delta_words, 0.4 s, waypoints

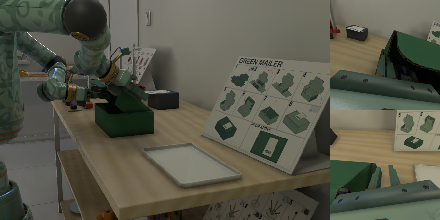R -74 189 1178, 70 59 41, 59 -14 -80, 22. L -227 227 1414, 90 17 40, 41 -5 -91, 2. Base. Camera 332, 0 19 98, 100 0 0

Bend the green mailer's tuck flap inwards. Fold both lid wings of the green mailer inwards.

R right 24 up 17 away 33 tipnear 27 ccw 30 tipleft 12 L down 3 away 1 tipleft 1 close 2 B500500500
